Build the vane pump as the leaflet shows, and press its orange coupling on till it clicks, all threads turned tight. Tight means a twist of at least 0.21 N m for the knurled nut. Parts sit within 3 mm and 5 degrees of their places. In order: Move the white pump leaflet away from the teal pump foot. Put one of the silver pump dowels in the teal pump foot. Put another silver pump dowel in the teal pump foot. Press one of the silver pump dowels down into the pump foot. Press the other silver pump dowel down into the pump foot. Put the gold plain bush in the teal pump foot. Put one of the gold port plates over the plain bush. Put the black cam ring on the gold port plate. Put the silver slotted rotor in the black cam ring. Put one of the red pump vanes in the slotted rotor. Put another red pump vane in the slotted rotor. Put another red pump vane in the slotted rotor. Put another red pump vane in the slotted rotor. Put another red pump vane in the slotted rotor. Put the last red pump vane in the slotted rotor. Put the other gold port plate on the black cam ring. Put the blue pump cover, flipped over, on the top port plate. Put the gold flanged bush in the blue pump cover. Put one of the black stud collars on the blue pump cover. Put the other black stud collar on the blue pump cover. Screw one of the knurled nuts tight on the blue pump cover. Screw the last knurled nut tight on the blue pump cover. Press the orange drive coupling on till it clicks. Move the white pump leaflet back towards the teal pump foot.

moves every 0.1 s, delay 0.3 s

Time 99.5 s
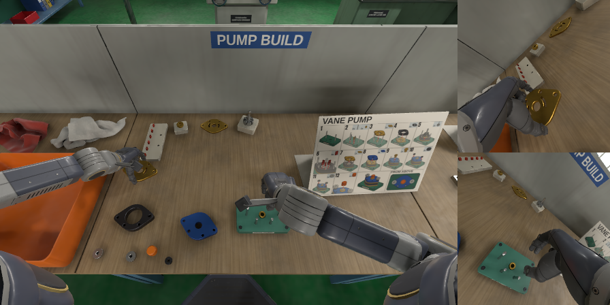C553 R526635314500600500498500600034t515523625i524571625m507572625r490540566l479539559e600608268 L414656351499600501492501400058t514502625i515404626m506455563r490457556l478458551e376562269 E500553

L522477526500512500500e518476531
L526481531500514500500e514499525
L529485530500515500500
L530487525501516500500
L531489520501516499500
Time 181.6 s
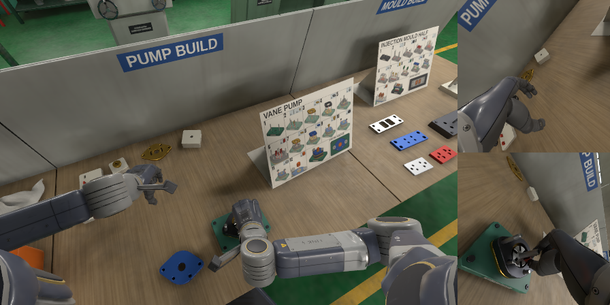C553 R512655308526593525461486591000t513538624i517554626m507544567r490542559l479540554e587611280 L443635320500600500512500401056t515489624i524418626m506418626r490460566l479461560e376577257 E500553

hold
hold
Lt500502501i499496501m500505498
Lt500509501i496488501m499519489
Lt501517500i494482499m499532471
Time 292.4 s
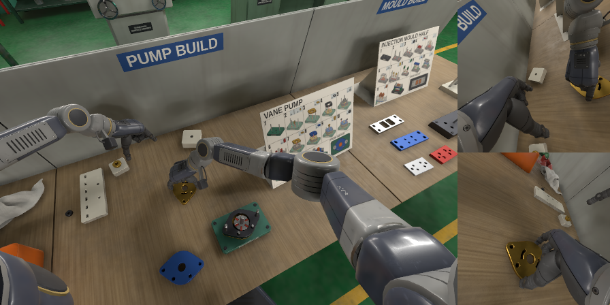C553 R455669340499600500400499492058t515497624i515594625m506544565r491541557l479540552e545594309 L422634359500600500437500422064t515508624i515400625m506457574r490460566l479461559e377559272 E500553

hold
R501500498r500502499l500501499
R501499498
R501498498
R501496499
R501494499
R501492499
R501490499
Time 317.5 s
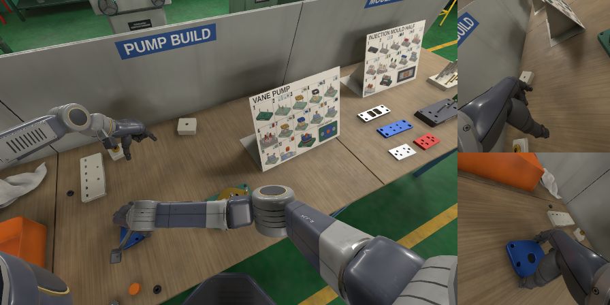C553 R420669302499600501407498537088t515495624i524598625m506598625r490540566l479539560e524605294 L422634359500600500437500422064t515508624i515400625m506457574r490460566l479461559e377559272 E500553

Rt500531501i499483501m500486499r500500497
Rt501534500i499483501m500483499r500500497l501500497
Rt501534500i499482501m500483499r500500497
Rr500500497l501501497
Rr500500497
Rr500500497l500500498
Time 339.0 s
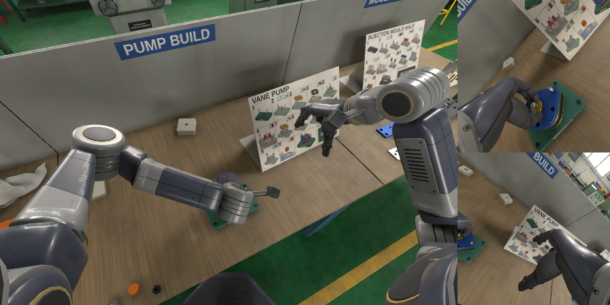C553 R552598342500600500459500591096t515492624i523602625m506602625r490540566l479539559e603599277 L499651324499600500519500402023t515474624i523436625m505437625r490457556l478458551e430580313 E500553

Lt500501500i500499500m500499500
Lt500502500i500498500m499498500
Lt500502500i500497500m500497500
Lt500503500i500496500m500496500
Lt500509500i500489500m500490500r500500503l501502502
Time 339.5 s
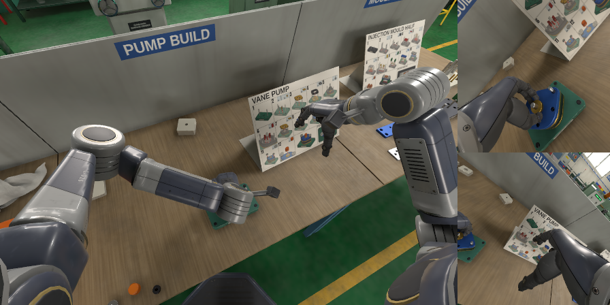C553 R552598342500600500459500591096t515492624i523602625m506602625r490540566l479539559e603599277 L499651324499600500519500402025t514475624i523435625m505436625r490457556l478458551e430580313 E500553

Lt501509500i500490500m501491500r500501504l500501503
Lt501506500i500492500r500502507l501502506
Lt501500500i500495500r500501504l500501504
Lt500498500r500500503l500500502
Lt500497500i501499500r500500502l500500502
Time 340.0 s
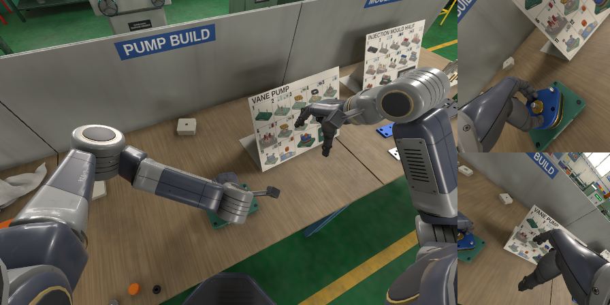C553 R552598342500600500459500591096t515492624i523602625m506602625r490540566l479539559e603599277 L499651324499600500519500402040t514482624i523426625m505427625r490458558l478459552e430580313 E500553

Lt500497500m501501500r500501503l501501503
Lt500490499i500505500m500505499r500501501l501500501
L499498500t501483497i499509499m500508498r500500497l501499498
L499488500t501484497i499509499r500500497l501500497
L499479499t499508501i500499500m500495501r500500502l500500502
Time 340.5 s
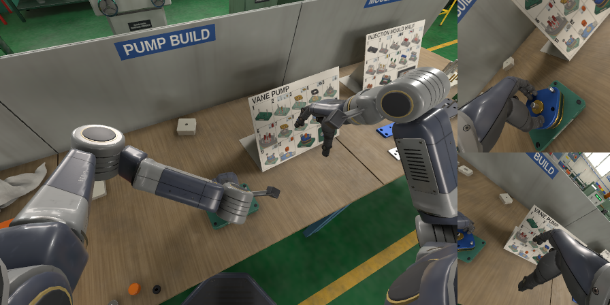C553 R552598342500600500459500591096t515492624i523602625m506602625r490540566l479539559e603599277 L499651324499600500519500402045t515482624i524420625m506424625r490460565l479461559e430580313 E500553

L499477499t499514502r500500502l500500502
L499480499t499512501r500500502l500500502
L499488499t500504500r500500501e502492502
hold
Ll500500501
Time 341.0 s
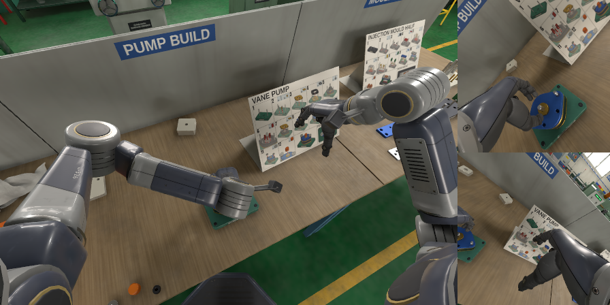C553 R552598342500600500459500591096t515492624i523602625m506602625r490540566l479539559e603599277 L499642324499600500519500402041t515481624i524425625m506425625r490460565l479460559e429578314 E500553

hold
Li500499500
Lt500503501i499495501m500504498
Lt500512502i497486502m499520487
Lt500521501i495481501m499527471
Lt500523498i494477497m500525459
Lt500517497i494485497m501512466
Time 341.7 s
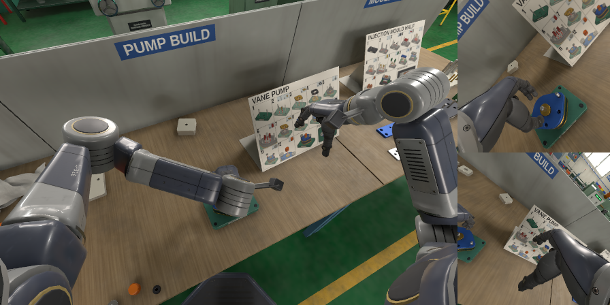C553 R552598342500600500459500591096t515492624i523602625m506602625r490540566l479539559e603599277 L499641324499600500519500402045t515484624i523422626m506425625r490460566l479461560e430576314 E500553

Lm501504484
Li499498499m501501494
Lm500500497
hold
hold
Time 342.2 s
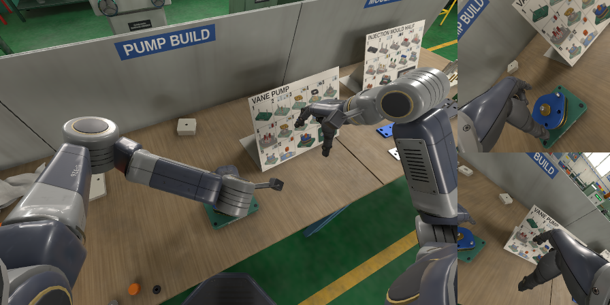C553 R552598342500600500459500591096t515492624i523602625m506602625r490540566l479539559e603599277 L499641324499600500519500402070t515511623i515396624m506456578r490460566l479461560e430576314 E500553

Lm500500499
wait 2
L489501505497501502500t500488502i499507501
L478502511492502504500t500484501i499512501
L467503517488502505500t500486498
L458505522485503506500t500490493i500505498e463485491
L449506525483505505500t501489485i501507489e458483486
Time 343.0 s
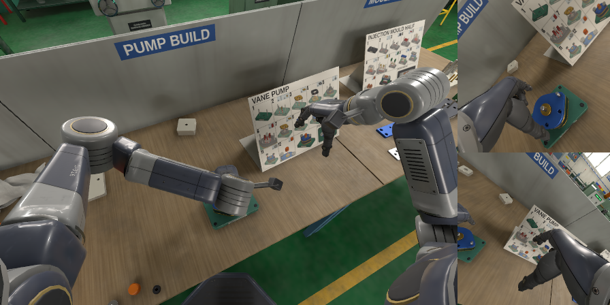C553 R552598342500600500459500591096t515492624i523602625m506602625r490540566l479539559e603599277 L497641325497600498518499402066t515509624i515400626m506456574r490460566l479461560e427575314 E500553

L442506526482506502500t501490486i501510484e456486480
L438506524483507498500t501489490i501510485e455490474
L436506522486507495500t501490496i501509492
L435506519490507493500t500496498i499499501
L434507516494506491500t501493498i501503498m500500499r500500499l500500499e465503464
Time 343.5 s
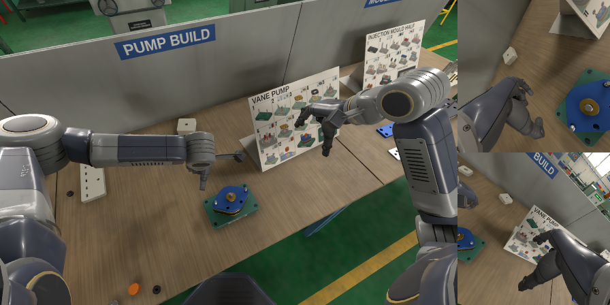C553 R552598342500600500459500591096t515492624i523602625m506602625r490540566l479539559e603599277 L472644336488595470512471405034t516486611i516419616m506457574r490460566l479461560e407568307 E500553

L433506513498506490500t500500499i501505498m501500500r500500501l500501500e469505462
L433505510501505490500t500499500i501507498m500500501e473509460
L433505506504504491500m500500501e478511460
L432505503507503493500t500498500i500503499m500500499r500500499l500499500e482512460
L432504500509503494500t501491497i502509496m500500497r500500497l501499498e486513460
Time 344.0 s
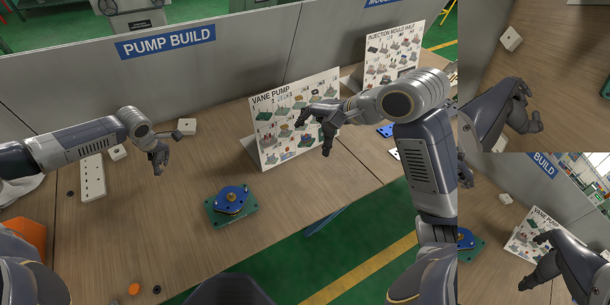C553 R552598341500600500459500591096t515492624i523602625m506602625r490540566l479539559e603599277 L436647345498589455495455411019t517476606i517427608m506456574r490460565l479461559e386568287 E500553

L433504496511502496500t500499500i500502500m500500499r499500500l501500500e490515463
L434504492512500498500t500502501i499497502m500500501r500500501e493515463
L435504487512500500500l500500501e495512465
L435503483512499502500
L437503480512498504500t500501500i500499500
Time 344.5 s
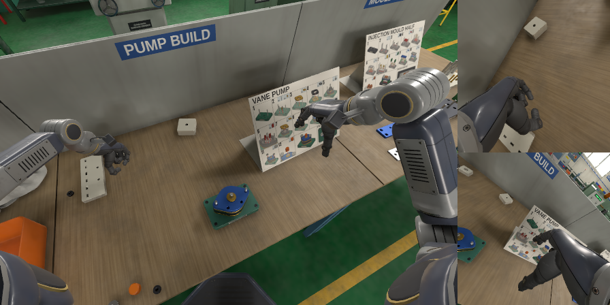C553 R552598342500600500459500591096t515492624i523602625m506602625r490540566l479539559e604599277 L399651347508594468486469406010t517471605i518436605m506457572r490460565l479461559e377575264 E500553

L440503477511497505500e503514471
L443504478511497505500e504511477
L452509481509498505500
L465514486506498504500
L481517492504499502500
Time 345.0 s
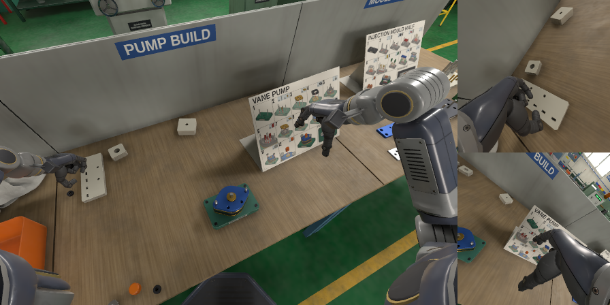C553 R552598342500600500459500591096t515492624i523602625m506602625r490540566l479539559e604599277 L363653338505599490490490401017t517475606i517431608m506456574r490460566l479461560e377583245 E500553

L493516497
L499510499
hold
hold
hold
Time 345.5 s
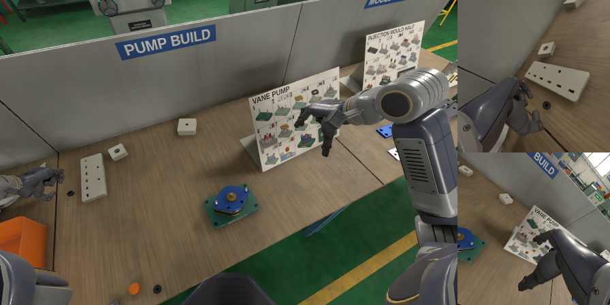C553 R552598342500600500459500591096t515492624i523602625m506602625r490540566l479539559e604599277 L347661332501600501493501400017t517475606i517431608m506456574r490460566l479461560e380590242 E500553

hold
hold
hold
L502499499
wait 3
L503508501
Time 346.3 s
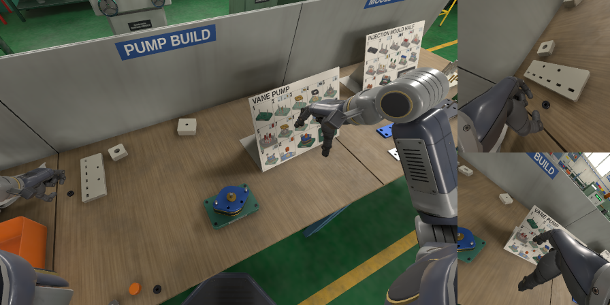C553 R552598342500600500459500591096t515492624i523602625m506602625r490540566l479539559e604599277 L347662332500600500493500400017t517475606i517431608m506456574r490460566l479461560e381591242 E500553

L505517502
L506520502
L504520501499500501500e503506508
L503517500e503505508
L501513500e505505506
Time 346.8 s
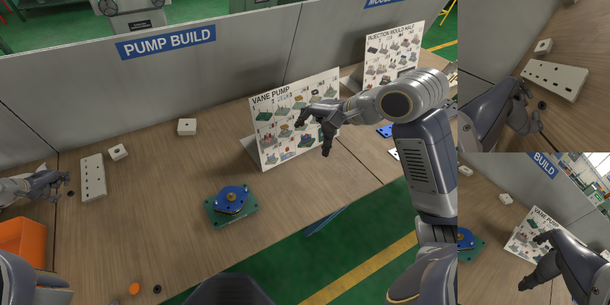C553 R552598342500600500459500591096t515492624i523602625m506602625r490540566l479539559e604599277 L348667333500600500493500400017t517475606i517431608m506456574r490460566l479461560e382593244 E500553

L501507500e503503504
Le501501501
hold
hold
hold
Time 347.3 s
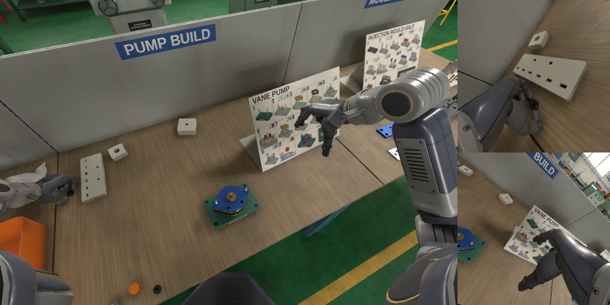C553 R552597342500600500459500591096t515492624i523602625m506602625r490540566l479539559e604599278 L349674333500600500493500400017t517475606i517431607m506456574r490460566l479461560e383595247 E500553

Lt500496500i500504500
Lt501495500
Li501505500
Li500504500
Lt500499500i500504500
Lt500498500i501504501
Lt500501500i500500501
Lt500499499i500502499m500500499r500500499l500500499
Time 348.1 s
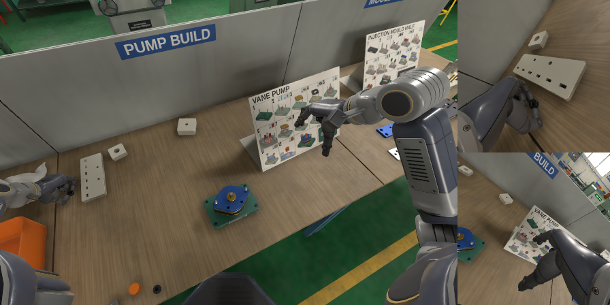C553 R552597342500600500459500591096t515492624i523602625m506602625r490540566l479539559e604599278 L349674333500600500493499400009t518471606i518436607m506457574r490460566l479461560e383596247 E500553

Lt500498498i500502498m500500497r500500497l500500497
Lt500496498i500504498
Lm500500497r500500497l501500497
Lm500500497r500500497
Lt500497499m500500497l501499498
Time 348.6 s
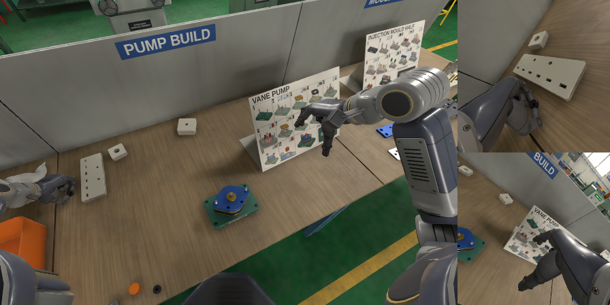C553 R552597342500600500459500591096t515492624i523602625m506602625r490540566l479539559e604599278 L349674333500600499493499400008t518470606i518438607m506456573r491460565l479461558e383595247 E500553

L501496499m500500497r499500497l500500498
L501493499m500500497l500500498
L500490499
L501488499m500499498r500499499l500499499
L501487499
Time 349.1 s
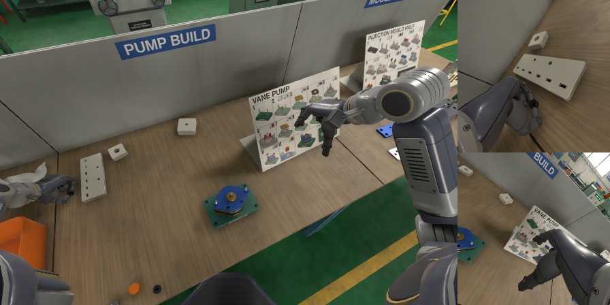C553 R552597342500600500459500591096t515492624i523602625m506602625r490540566l479539559e604599278 L349674333500600499493499400007t518469606i518438607m507456568r491460561l479460555e383595247 E500553

L501488499
L500492499r500499499l500499499
hold
hold
hold
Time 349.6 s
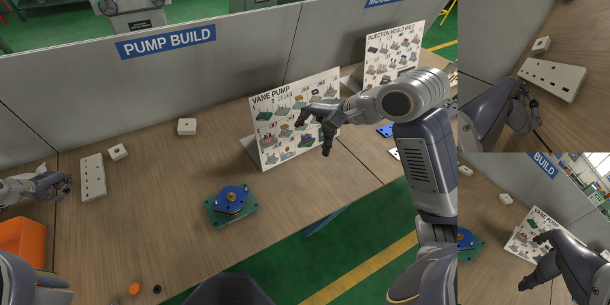C553 R552597342500600500459500591096t515492624i523602625m506602625r490540566l479539559e604599278 L349668333500600499493499400008t518469606i518437607m507455565r490459558l478460553e382593244 E500553

L510497499
L521495499501499500500e499497487
L532494498501498500500
L539493497500498500500
L547492497500498500500e498494483
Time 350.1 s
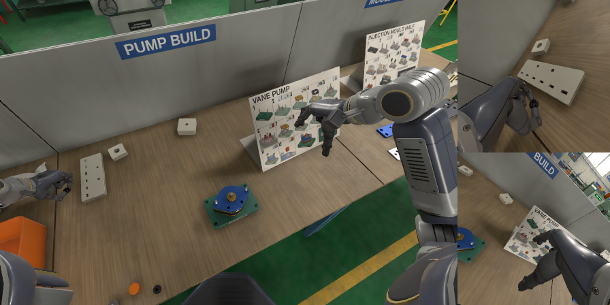C553 R552597342500600500459500591096t515492624i523602625m506602625r490540566l479539559e604599277 L350667333500600499493499400008t518469606i518437607m507455565r490459558l478459552e382593243 E500553

L552491497500498500500e497492485
L553490497500497500500
L554490498
L554491498500498500500
L554491497500497500500
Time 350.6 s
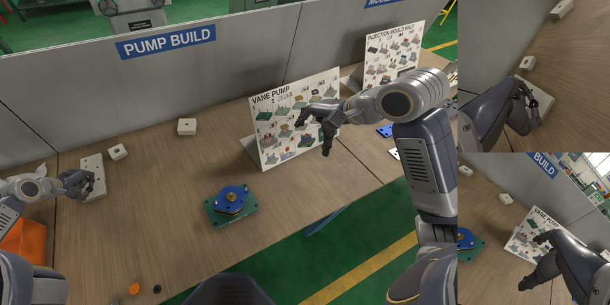C553 R552597342500600500459500591096t515492624i523602625m506602625r490540566l479539559e604599278 L376663332499600500497500400008t518469606i518437607m507455565r490459558l478459552e381590233 E500553

L553490497500497500500
L552490497500497500500
L552491497500497500500
L552491497500498500500
L552491497500498500500
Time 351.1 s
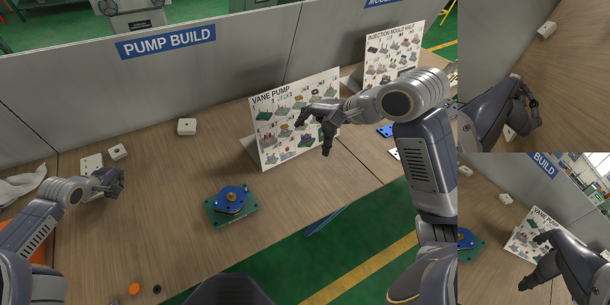C553 R552597342500600500459500591096t515492624i523602625m506602625r490540566l479539559e604598278 L405658332498600500502500400008t518469606i518437607m507455565r490459558l478459552e386597230 E500553

L553491497500498500500e520522518
L553491497500498501500e521521522
L552491498500498501500
L552491498500498500500
L553491497500497500500
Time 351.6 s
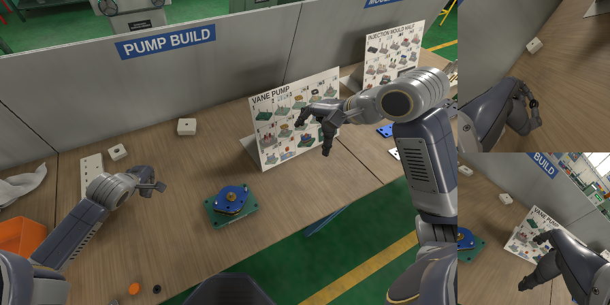C553 R552597342500600500459500591096t515492624i523602625m506602625r490540566l479539559e603599278 L434653331498600500507501400008t518469606i518437607m507455565r490459558l478459552e397610235 E500553

L552491497
L550491498500498500500
L543493498500498500500e546516512
L537495496e536510511
L534495496500499501500e517501523
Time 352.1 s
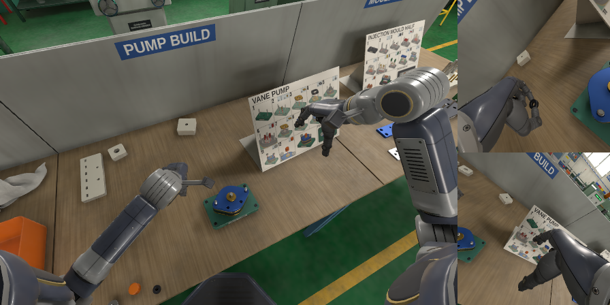C553 R552598342500600500459500591096t515492624i523602625m506602625r490540566l479539559e603599278 L463648331498600500511501401008t518469606i518437607m507455565r490459558l478459552e414623248 E500553

L537494497501498501500e506493539
L541493498501498500500e508489548
L545492498e516487550
L550491497500499499500e526485548
L549493496500498499500
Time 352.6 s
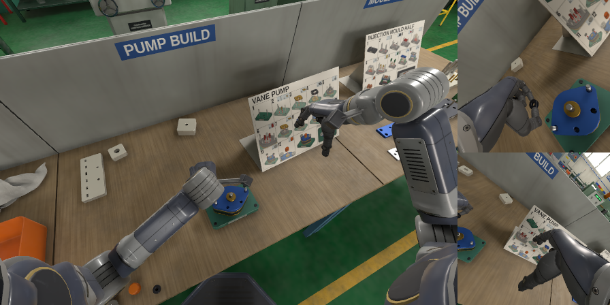C553 R552598342500600500459500591096t515492624i523602625m506602625r490540566l479539559e603599278 L484645330496600500515501401008t518469606i518437607m507455565r490459558l478459552e429626261 E500553

L541499496
L529506497501499500500
L514512498
L503512499t501498499i501505498r500499500
L499506499
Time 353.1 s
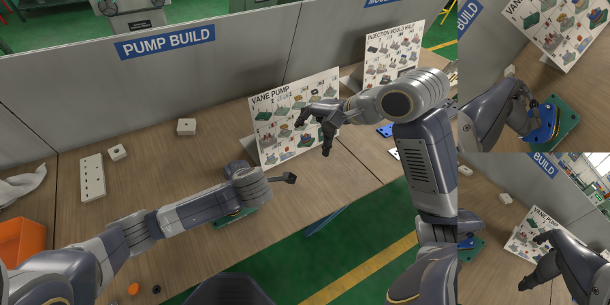C553 R552598342500600500459500591096t515492624i523602625m506602625r490540566l479539559e603599277 L508643329497600500519501402008t518469606i518437607m507455565r490459558l478459552e442619283 E500553

hold
hold
hold
hold
L498500498
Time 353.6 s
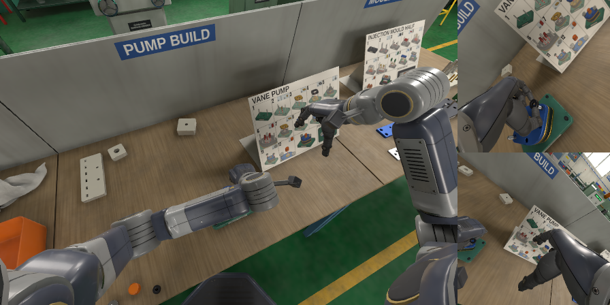C553 R552598342500600500459500591096t515492624i523602625m506602625r490540566l479539559e603599277 L511647330497600501519502402008t519469606i518438607m507455565r490458558l478459552e445619283 E500553

hold
hold
hold
L498502499499500501500
L497504498499500502500
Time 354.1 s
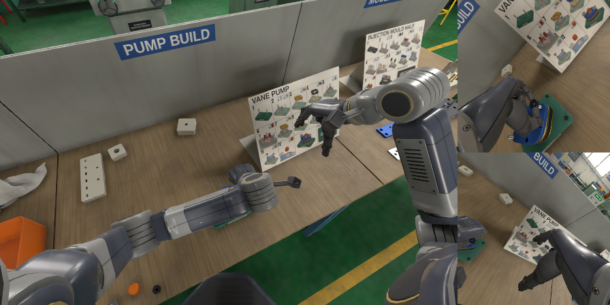C553 R552598342500600500459500591096t515492624i523602625m506602625r490540566l479539559e603599277 L511647329497600501519502402008t519469606i518438607m507455565r490458558l478459552e444619283 E500553

L498504498
L499503499
L499503499
L499503499
L499502499
L499501499
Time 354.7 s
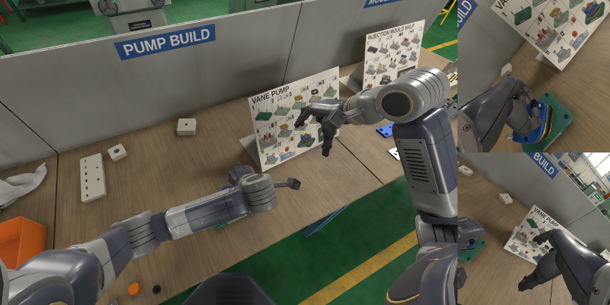C553 R552598342500600500459500591096t515492624i523602625m506602625r490540566l479539559e603599277 L510649329495600500519501402008t519469606i518438607m507455565r490458558l478459552e444619283 E500553

L499501499
hold
hold
hold
L499504499
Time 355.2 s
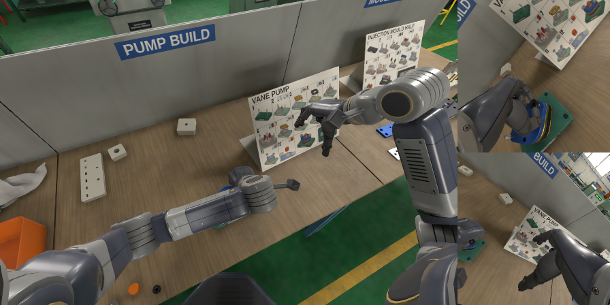C553 R552598342500600500459500591096t515492624i523602625m506602625r490540566l479539559e603599277 L510650329495600500519501402008t519469606i518438607m507455565r490458558l478459552e444619282 E500553

L499509499
L499510499
L499509499
L499506499
Le498498503
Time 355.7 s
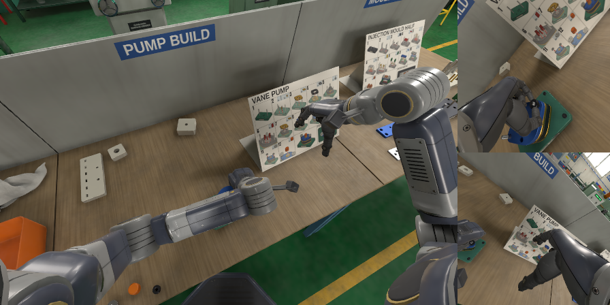C553 R552598342500600500459500591096t515492624i523602625m506602625r490540566l479539559e603599277 L510652329495600500519501402008t519469606i518438607m507455565r490458558l478459552e444620281 E500553

Lt499498499
hold
Lt499499499i500503498
Lt500499500i500501500
Lt500501500i500499500
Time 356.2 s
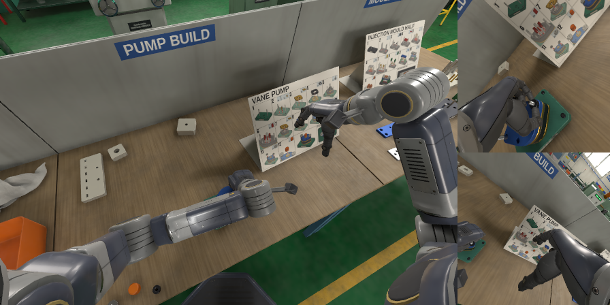C553 R552598342500600500459500591096t515492624i523602625m506602625r490540566l479539559e603599277 L510655329495600500519501402008t519469606i518438607m507455565r490458558l478459552e443620281 E500553

Lt500502500i500498500
Lt500504501i500497500
Lt500505501i500496500
Lt499504500i499495500m500501504r500502503l500501502
Lm500500506r500503504l501503503
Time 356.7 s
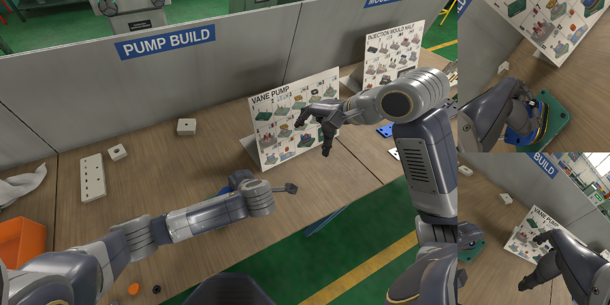C553 R552598342500600500459500591096t515492624i523602625m506602625r490540566l479539559e603599277 L510655329495600500519501402010t518471607i518436608m507455565r490458558l478459552e443620281 E500553

Lt499501499m500500506r500501506l501502504
Lm500500505l501502503
Lr500499503l500500502
Lr500500502l500500502
Lm500500501
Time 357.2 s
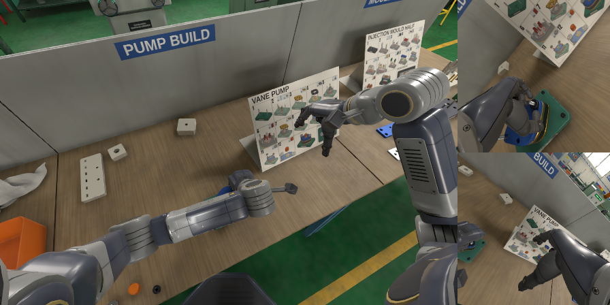C553 R552598342500600500459500591096t515492624i523602625m506602625r490540566l479539559e603599277 L510655329495600500519501402018t517476606i517430608m507456571r490460563l479461556e443620281 E500553

hold
L499498499l500499501
L499490499
L499481499
L499475499
L499472500
L499476500
